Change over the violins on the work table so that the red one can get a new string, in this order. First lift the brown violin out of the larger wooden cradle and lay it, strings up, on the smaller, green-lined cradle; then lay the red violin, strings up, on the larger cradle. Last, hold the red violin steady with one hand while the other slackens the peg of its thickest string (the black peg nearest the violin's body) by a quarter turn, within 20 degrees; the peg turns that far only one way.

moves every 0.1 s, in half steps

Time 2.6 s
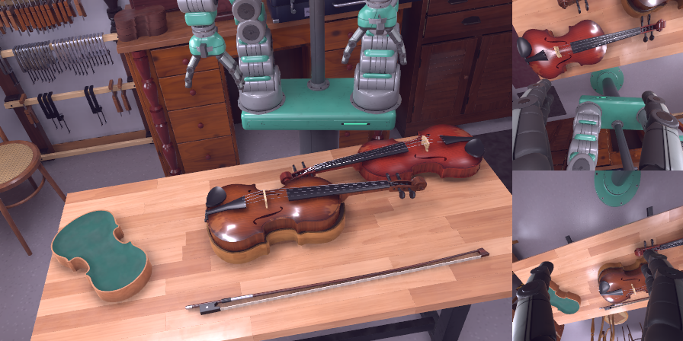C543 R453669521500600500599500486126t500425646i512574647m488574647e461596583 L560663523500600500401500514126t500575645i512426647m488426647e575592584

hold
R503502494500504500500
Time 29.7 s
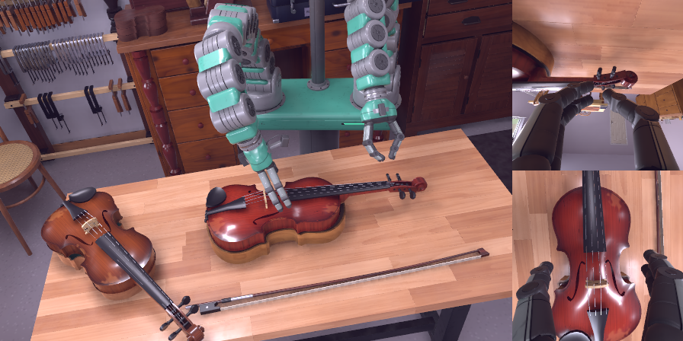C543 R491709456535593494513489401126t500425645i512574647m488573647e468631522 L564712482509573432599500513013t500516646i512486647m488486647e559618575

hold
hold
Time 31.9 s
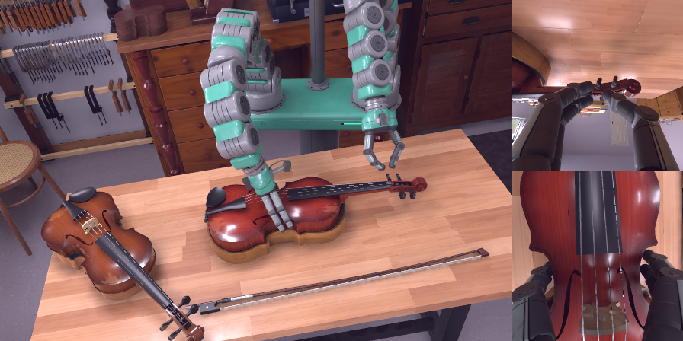C543 R492728456535593494513489401123t500431645i512571647m488571646e469639519 L564719480508573432599500512012t500516646i512486647m488486647e555622571

Rt500514504i500485503m500485503
R500502500t500525505i500477504m500477504
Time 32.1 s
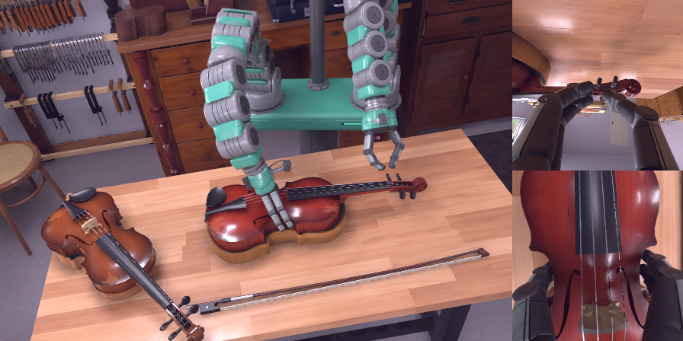C543 R492728456535593494513489401119t500432646i512568647m488567647e469639519 L564719480508573432599500512012t500516646i512486647m488486647e555622571

Rt500528504i500478504m500478504
Rt500529503i500479503m500480503
hold
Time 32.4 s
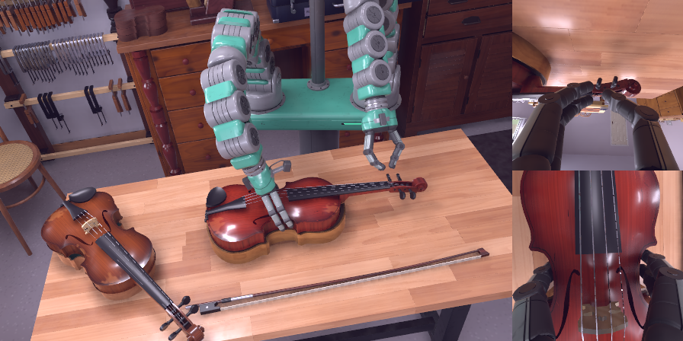C543 R492728456535593495513489401117t500432646i512568647m488566647e469639518 L564719480508573432599500512012t500516646i512486647m488486647e555622571

hold
R500502502500500500500i500478504
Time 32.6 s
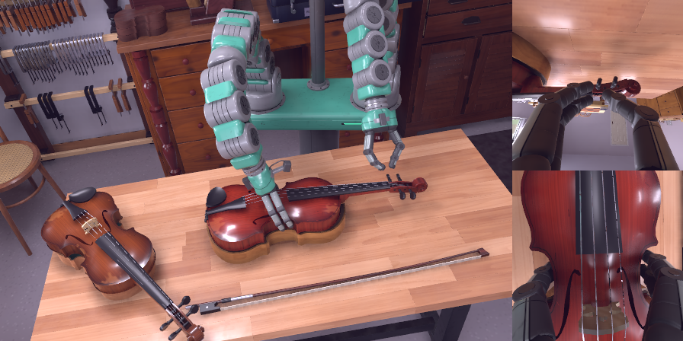C543 R492728456535593495513490401117t500433646i512568647m488567647e469639518 L564719480508573432599500512012t500516646i512486647m488486647e555622571

L500502498
L501506494
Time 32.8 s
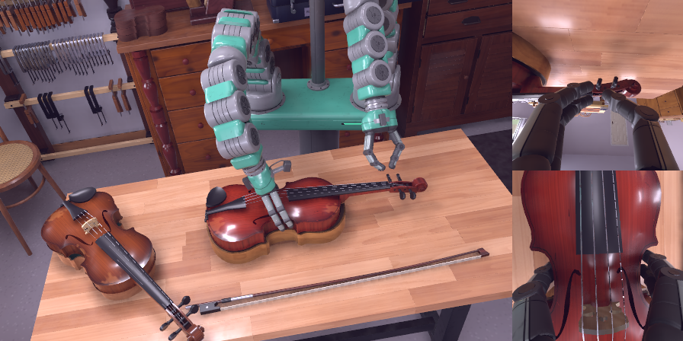C543 R492728456535594495513490401117t500433646i512568647m488567647e469639518 L564719480508573432599500512012t500516646i512486647m488486647e555622571

L501510490
L503514486
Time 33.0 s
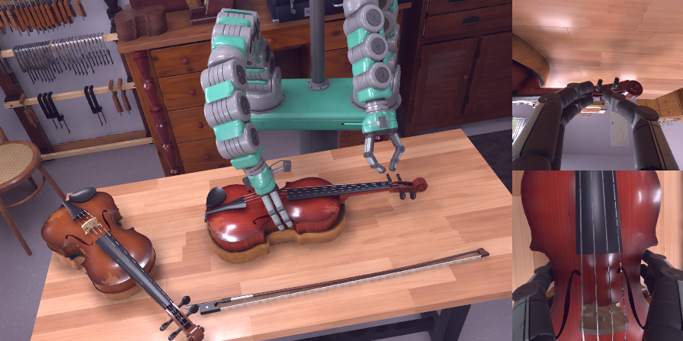C543 R492728456535594495513490401117t500433646i512568647m488567647e469639519 L564720478508573432599500512012t500516646i512486647m488486647e554623569

L503516486
L503514486
